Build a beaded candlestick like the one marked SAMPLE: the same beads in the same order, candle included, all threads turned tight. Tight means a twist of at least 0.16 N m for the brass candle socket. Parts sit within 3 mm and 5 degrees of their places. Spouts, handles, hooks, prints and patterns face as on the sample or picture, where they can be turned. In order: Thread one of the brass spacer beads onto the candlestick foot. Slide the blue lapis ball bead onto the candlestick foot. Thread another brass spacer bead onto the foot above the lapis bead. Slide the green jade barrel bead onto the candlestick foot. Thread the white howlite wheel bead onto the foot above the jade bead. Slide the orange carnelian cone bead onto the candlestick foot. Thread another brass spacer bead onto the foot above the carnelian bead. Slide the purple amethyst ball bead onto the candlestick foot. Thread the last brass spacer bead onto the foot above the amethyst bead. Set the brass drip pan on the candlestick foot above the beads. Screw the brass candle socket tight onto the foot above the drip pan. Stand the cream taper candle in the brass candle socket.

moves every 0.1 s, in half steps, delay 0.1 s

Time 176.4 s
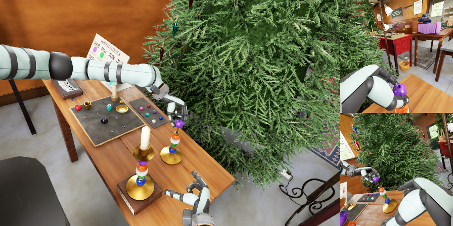C540 R527619320441538571577500564061t513489603i513589604m505536563e496615212 L526618377521578442406500467015t515480604i512443606m505462553e421586394

L496524500502500501500t499495499i501507498
L496516500t500498500i500503500
L496510500t501501500i500499500
Lt501501500i500499500
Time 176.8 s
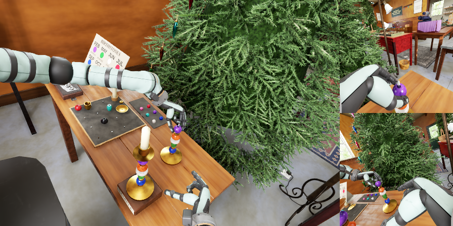C540 R527619320441538571577500564061t513489603i513589604m505536563e496615212 L526624377520579442406500467016t514480605i512442606m505462553e421588393

Lt500502500i500499500
Lt500503500i500498500
L498496499t500506500i501493500m500500501
Lt499508500i501491499m500501505
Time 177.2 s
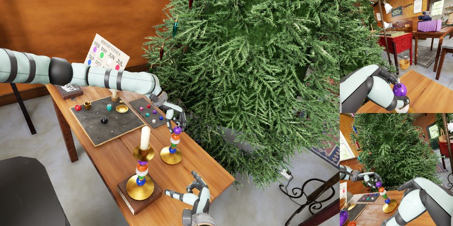C540 R527619320441538571577500564061t513489603i513589604m505536563e496615212 L526624377520579442406500467019t515483605i512440606m505462553e421588393

Lt499505500i501494499m500500505
Lt499502500m500500505
Lm500500504
Lt499503500i499497501
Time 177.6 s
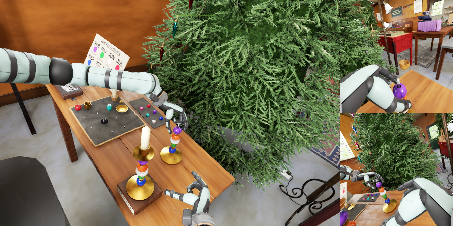C540 R527619320441538571577500564061t513489603i513589604m505536563e496615212 L526624377520579442406500467028t514488605i513432605m505463559e421588393

Lt499509501i499490501m500500502
Lt499517500i500484500m500500502
Lt500518498i501483498
Lt500513498
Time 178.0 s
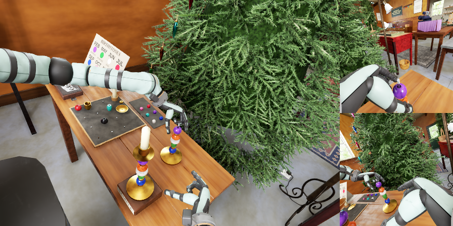C540 R527619320441538571577500564061t513489603i513589604m505536563e496615212 L526624377520579442406500467043t513497606i512422606m505463561e421588393

hold
hold
hold
L494494508t500494501i499502501
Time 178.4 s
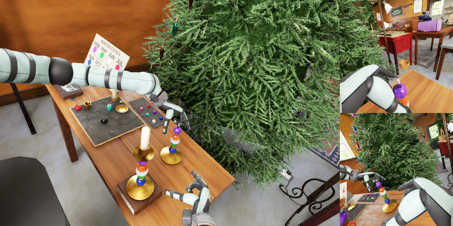C540 R527619320441538571577500564061t513489603i513589604m505536563e496615212 L526624377520579442406500467061t513510603i513411604m505463562e421588393

L490490519t500490499i499508501
L480488537502498501500t500487494i500511496
L468490554504496502500t500487488i500512490
L452504562510492507500t500490488i500511487
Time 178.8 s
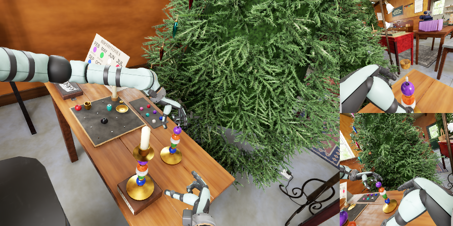C540 R527619320441538571577500564061t513489603i513589604m505536563e496615212 L523623385521580444406500465039t513495599i513425601m505463562e418587396

L440520566515488511500t500490492i500510491e453486530
L435528566517486511500t501490496i501510495
L435530566519486512500t500501500i500499500
L435530566518486514500t500496499i500504499m500500498
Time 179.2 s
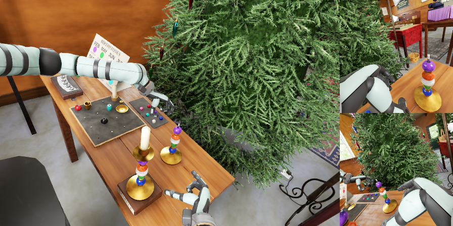C540 R526619320441538571577500564061t513489603i513589604m505536563e496615212 L511628398519587454410497457023t513485591i513436591m505463562e409585401

L435530566518486514500i500504500m500501500
L437530567519486512500m500500501
L437532567519486512500t500499500i500501500m500500501
L435530566519486512500i500502499
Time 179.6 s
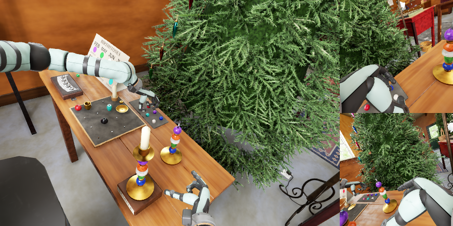C540 R526619320441538571577500564061t513489603i513589604m505536563e496615212 L495637415514595470416495446019t513483590i514439592m505463562e397584405

L435530566518486514500t500501500i500501500
L437530567518486514500i500502500
L438532565519486512500t501499500i500499500
L438532565519486512500i500499500
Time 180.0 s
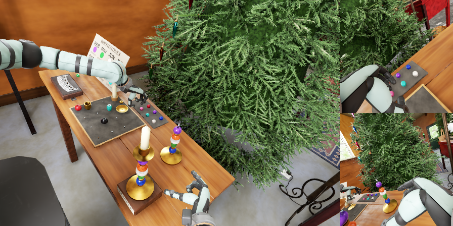C540 R526619320441538571577500564061t513489603i513589604m505536563e496615212 L481644430507599485423495436019t513483590i514440591m505463562e390584406

L435532566519486512500
L438530565519486512500
L439530563517486511500
L445526557515488511500
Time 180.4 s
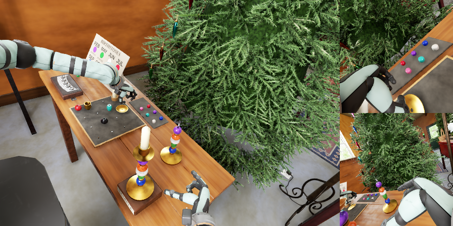C540 R526619320441538571577500564061t513489603i513589604m505536563e496615212 L467652446499600498430498428018t514482590i514439591m505463562e385585405

L455522546513490510500
L470514531510492507500
L481506518507496503500
L490500509504498502500
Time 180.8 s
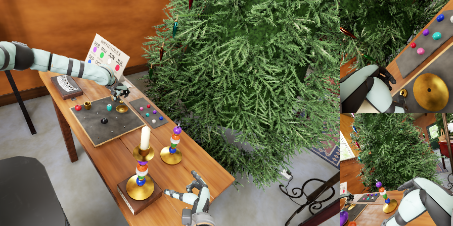C540 R526619320441538571577500564061t513489603i513589604m505536563e496615212 L460656454494600505435500424018t514482590i514439591m505463562e384586405

hold
hold
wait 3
L502498496
hold
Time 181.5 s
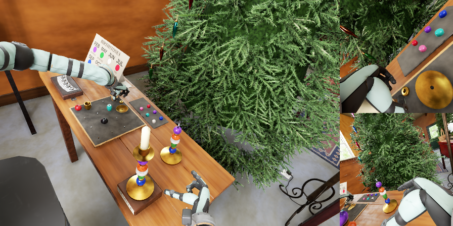C540 R526619320441538571577500564061t513489603i513589604m505536563e496615212 L460656454493600505435500424018t514482590i514439591m505463562e384586405

L501496498
hold
hold
L498506499
L498514499
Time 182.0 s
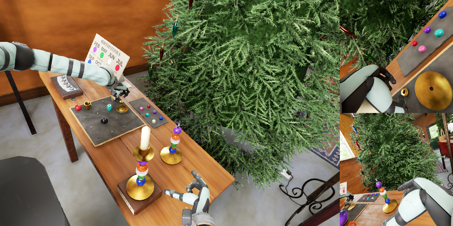C540 R526619320441538571577500564061t513489603i513589604m505536563e496615212 L460656454493600506435500424018t514482590i514439591m505463562e385587405

L500520500
L500524500t500497500i500503500
L498520499t500495500i500505500
L496514498
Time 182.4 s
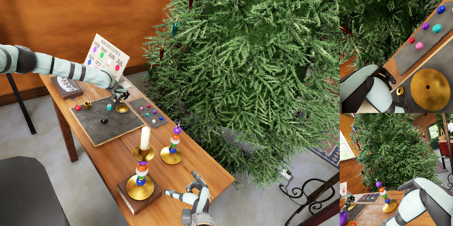C540 R526619320441538571577500564061t513489603i513589604m505536563e496615212 L460661454493600505435500424016t514481590i514441591m505463562e387589403

Li500505500
Lt500498500i500505500
hold
L498500499t500498500i500504501
